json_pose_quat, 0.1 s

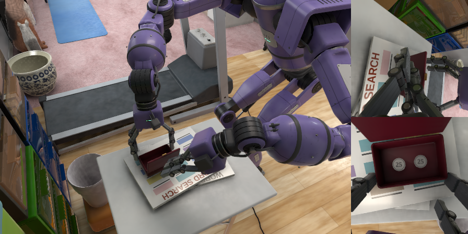R 667 199 759, 3 30 -95, 97 -25 -5, 111. L 668 333 839, 67 -38 -64, 35 -60 72, 0. Camera 825 705 1438, -30 -64 -70, -91 42 1
{"right": {"position": [0.667, 0.199, 0.759], "rotation": [0.110, -0.785, -0.601, -0.103], "gripper": 0.111}, "left": {"position": [0.668, 0.333, 0.839], "rotation": [0.325, 0.851, 0.311, 0.272], "gripper": 0.000}}

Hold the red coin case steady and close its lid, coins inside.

{"right": {"position": [0.668, 0.199, 0.759], "gripper": 0.107}}
